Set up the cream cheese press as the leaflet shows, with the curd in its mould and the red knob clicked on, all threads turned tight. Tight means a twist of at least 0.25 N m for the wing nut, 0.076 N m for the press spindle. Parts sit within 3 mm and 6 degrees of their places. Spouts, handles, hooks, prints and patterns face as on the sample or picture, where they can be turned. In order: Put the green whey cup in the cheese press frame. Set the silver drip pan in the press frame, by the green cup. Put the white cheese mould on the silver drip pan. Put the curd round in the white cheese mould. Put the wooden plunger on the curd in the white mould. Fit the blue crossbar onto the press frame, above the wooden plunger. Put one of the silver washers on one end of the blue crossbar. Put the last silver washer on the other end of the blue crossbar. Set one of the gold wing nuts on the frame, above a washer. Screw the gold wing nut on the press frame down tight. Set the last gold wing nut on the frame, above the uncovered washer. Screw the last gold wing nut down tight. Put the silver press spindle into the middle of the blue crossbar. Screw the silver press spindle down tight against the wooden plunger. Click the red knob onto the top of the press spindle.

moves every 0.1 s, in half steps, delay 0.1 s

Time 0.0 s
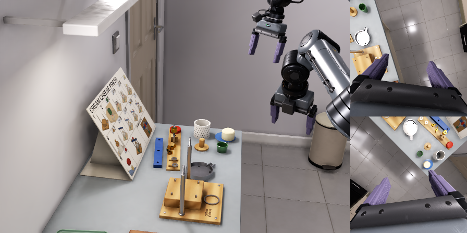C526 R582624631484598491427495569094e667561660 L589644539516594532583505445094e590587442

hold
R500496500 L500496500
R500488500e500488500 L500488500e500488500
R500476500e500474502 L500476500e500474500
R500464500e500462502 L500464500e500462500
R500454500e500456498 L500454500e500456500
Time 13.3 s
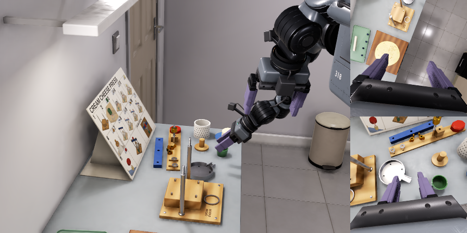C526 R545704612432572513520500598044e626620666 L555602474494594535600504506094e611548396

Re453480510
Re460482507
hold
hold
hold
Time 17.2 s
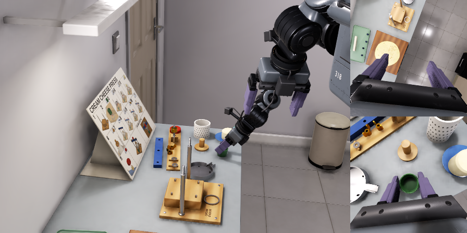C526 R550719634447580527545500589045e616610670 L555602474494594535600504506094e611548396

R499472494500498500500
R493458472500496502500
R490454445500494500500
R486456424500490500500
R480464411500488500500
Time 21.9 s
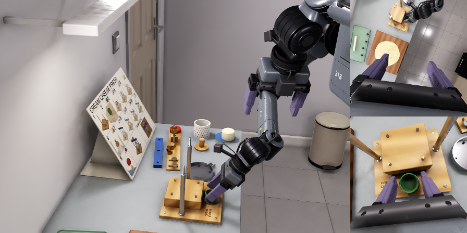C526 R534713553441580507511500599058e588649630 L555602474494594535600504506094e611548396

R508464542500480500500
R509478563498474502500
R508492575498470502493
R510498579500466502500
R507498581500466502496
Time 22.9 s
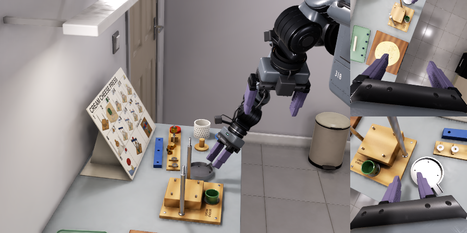C526 R539708592445579472455501589037e608611668 L555602474494594535600504506094e611548396

R511502581498466502496
R508506575500468502500
R508512567500470500500
R504518542498478500500
R499522514498486500500
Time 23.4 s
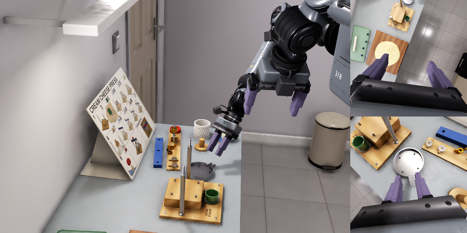C526 R541710610455578457432501573033e607596672 L555602474494594535600504506094e611548396

R498518498500494500500
hold
hold
hold
hold
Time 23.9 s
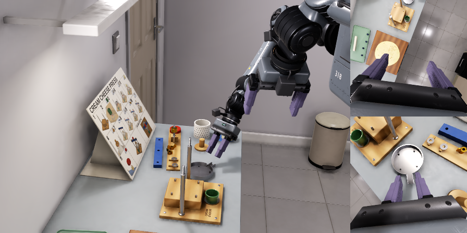C526 R541713610456578456430501571033e607599671 L555602474494594535600504506094e611548396

R498514498
R496526497
R496534497502500502500
R496534497
R499530496
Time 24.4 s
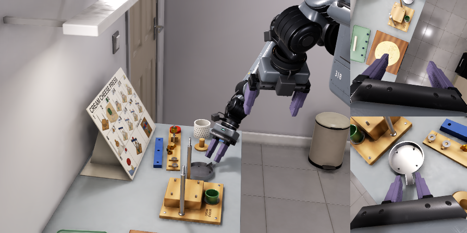C526 R540719610455578456430500571033e608606670 L555602474494594535600504506094e611548396

R496524497
R498514498
hold
hold
R500500502500500500476
hold
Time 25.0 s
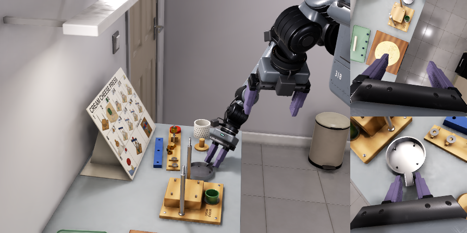C526 R540723609455578456430500571033e608609669 L555602474494594535600504506094e611548396

hold
hold
hold
hold
hold
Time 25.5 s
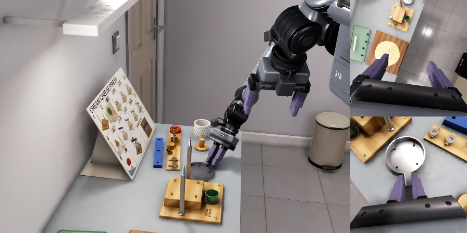C526 R539723609455578456430500571019e608609669 L555602474494594535600504506094e611548396

hold
R500484500
R503468494500504500500
R516452479500512500500
R534444458500522500500
R550446440500528500500
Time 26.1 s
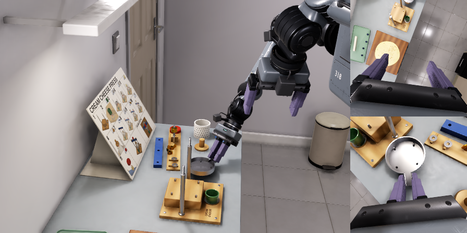C526 R543713604452578461437500578019e608602671 L555602474494594535600504506094e611548396

R552450430500532500500
R545456421500534500500
R535464413500536502500
R515478407500536502500
R498488404500534500500
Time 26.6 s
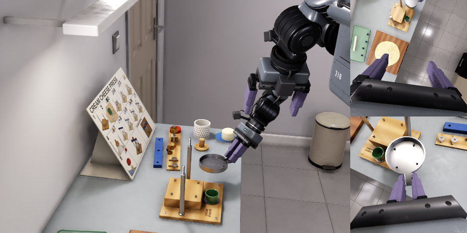C526 R554703583441578479465499594019e614616667 L555603474494594535600504506094e611548396

R476494410500534500500e523658411
R458500419500534500500
R441502426500532500500e466632365
R427502433502532500500e416598362
R421504443502532500500e379554376
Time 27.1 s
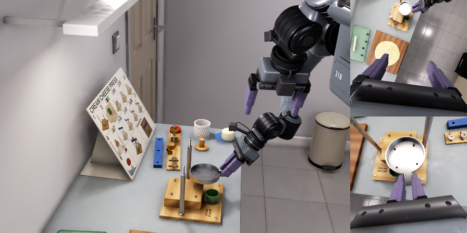C526 R542702560439579498496500600019e609653637 L555602474494594535600504506094e611548396

R421508453502530502500e367516396
R444516473502522502500e410498436
R473522491500514500500e466498475
R496520501e497498495
R500508502500502502500e502500500
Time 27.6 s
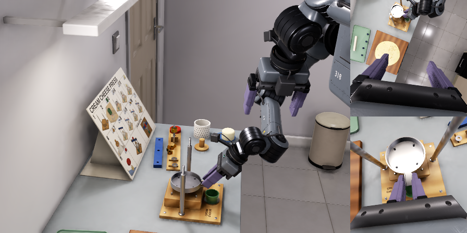C526 R530707553439579509514499599019e590655622 L555603474494594535600504506094e611548396

hold
R500498500500500500500
hold
R498500500
hold
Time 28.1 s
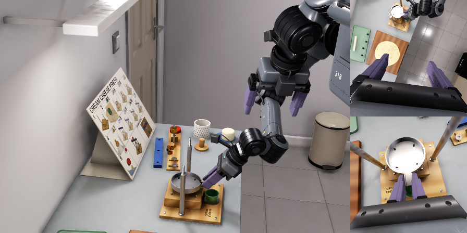C526 R530707553439579509514499599019e590655621 L555602474494594535600504506094e611548396

R500500500
hold
R500502500
R498506500500500502500e509502506
R500512500e513502508
R500516500e513502508
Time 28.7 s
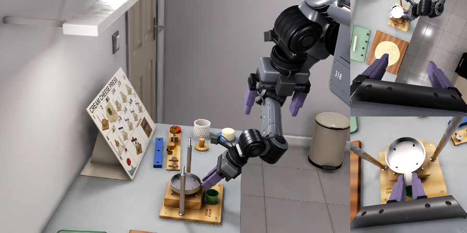C526 R530708553438578509514499599019e591655622 L555602474494594535600504506094e611548396

R500514500e513504507
R500512500500500500513e513506505
Re508504501
hold
hold
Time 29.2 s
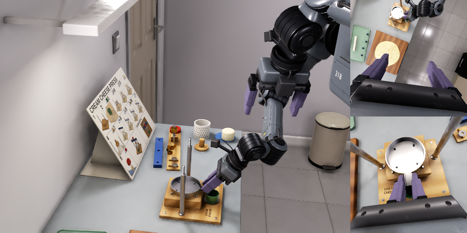C526 R530711553438578509514500599025e594656623 L555602474494594535600504506094e611548396

hold
hold
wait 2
R502486498e472486507
R506470503500500500504e441466513
R504462535500506502500e426442535
